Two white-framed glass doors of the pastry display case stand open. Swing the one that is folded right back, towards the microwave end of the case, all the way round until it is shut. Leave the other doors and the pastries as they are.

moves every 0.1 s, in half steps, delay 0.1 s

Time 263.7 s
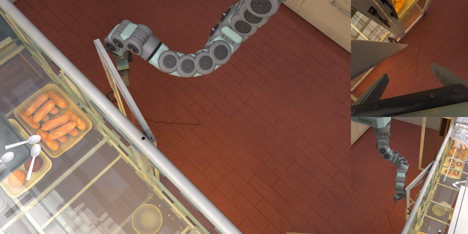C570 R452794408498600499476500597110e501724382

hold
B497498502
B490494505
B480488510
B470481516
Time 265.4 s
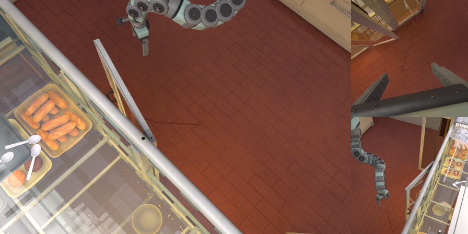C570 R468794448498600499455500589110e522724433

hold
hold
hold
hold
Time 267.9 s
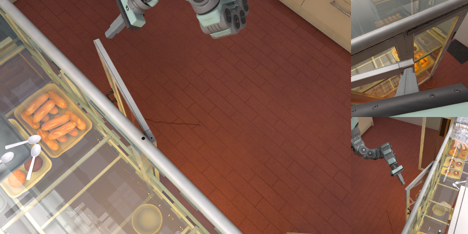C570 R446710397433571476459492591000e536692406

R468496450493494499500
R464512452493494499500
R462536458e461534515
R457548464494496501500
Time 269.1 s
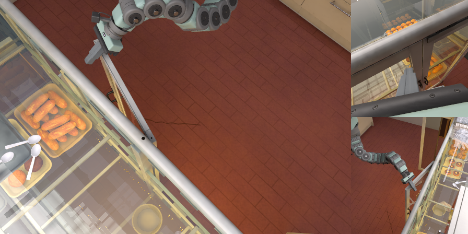C570 R430725380435570470456498590000e523703412

R514500498
R530500498500502500500
R538500499
R543498503500502497500
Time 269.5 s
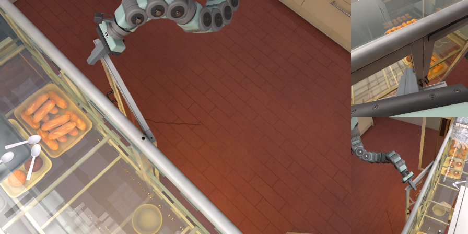C570 R433725379435570470456498590000e526703411

R556502503
R566502503501502498500
R578504500502504497500
R588504495
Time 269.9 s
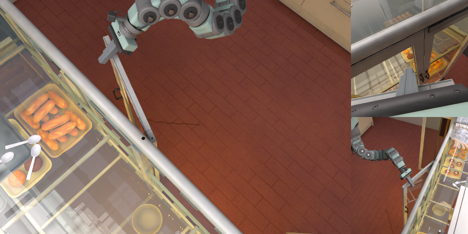C570 R446725381436571470457499590000e542703404

R597504489502504497500
R605502483501504496500
R609502474
R606502471501504498500
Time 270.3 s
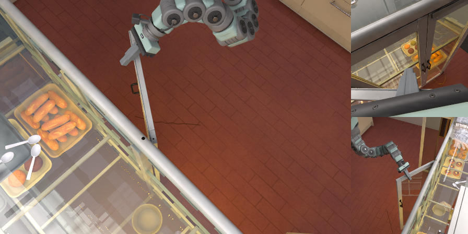C570 R464725379437572471458500591000e557702399

R604502464502502497500
R603500459
R597500457502498497500
R593500456501496496500
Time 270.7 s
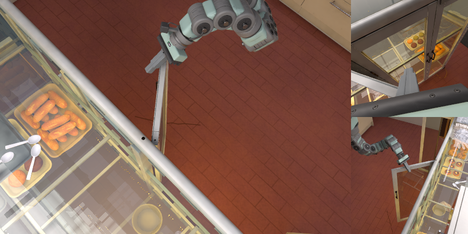C570 R489725371437573472459500591000e583700395

R590500456500494497500
R587500456501492498500
R587502456501488498500
R587502456500486500500
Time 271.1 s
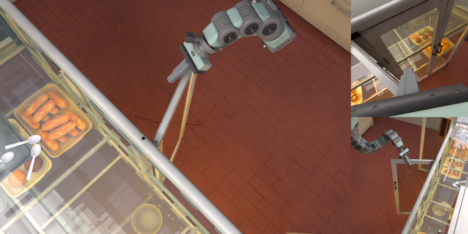C570 R506725362440574470455500589000e595699395

R588502459500484500500
R587502456500480500500
R585500452500480500500
R584500451500480500500
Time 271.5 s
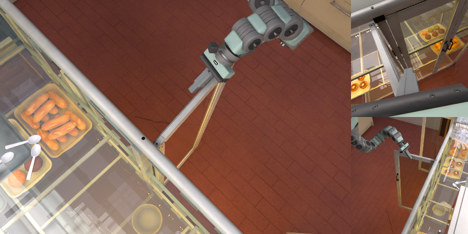C570 R524725353444574462444500583000e610698399

R583498443497478500500
R579500435497478500500
R576500425499478502500
R574500418499478502500
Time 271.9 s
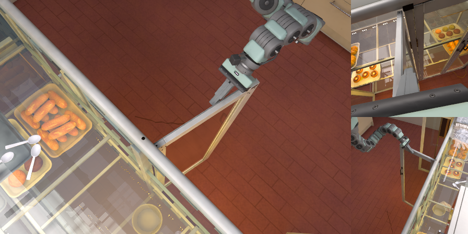C570 R542725341450573454432500574000e619697402

R564498411496480502500
R552498404496482502500
R540498397496482502500
R531498392496482502500e451540436
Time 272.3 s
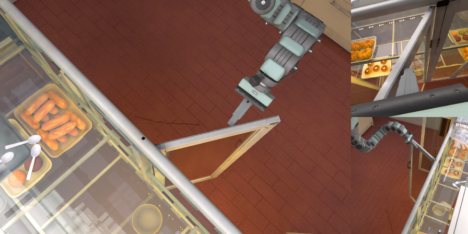C570 R556725322456572447423500563000e618699399

R518498392494484501500e442534432
R506496388493486502500
R494502391494488501500
R485506402494488501500
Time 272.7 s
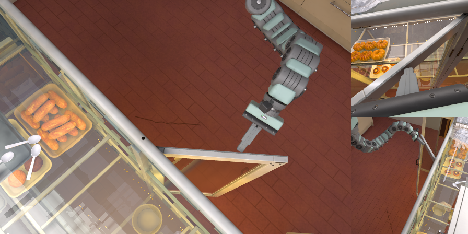C570 R560724299460570440416499555000e606703386

R479496413494490501500
R473500421494492501500
R471496427494492501500
R466500436496492499500
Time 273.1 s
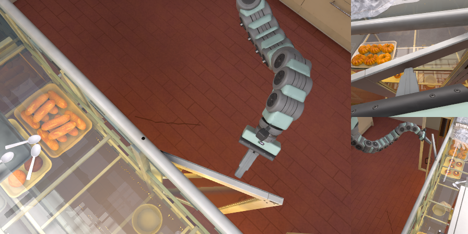C570 R557725280463568436413499549000e590699377

R467496441494492501500
R465498450
R469498455496494499500
R467496461
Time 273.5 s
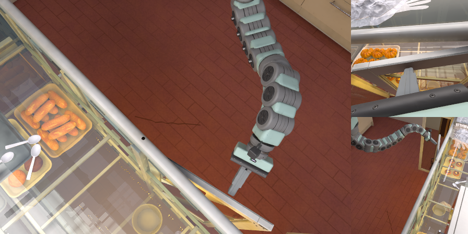C570 R551725267465566434411499546000e577692370

R470498467497496500500
R474496472496496502500
R476496476
R481500482
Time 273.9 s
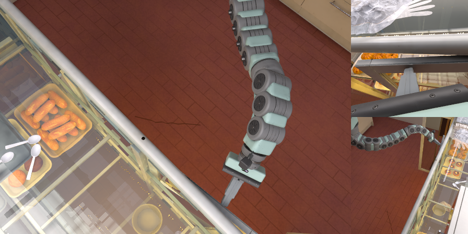C570 R545725259467565431410499543000e569685365

R490494490
hold
hold
hold
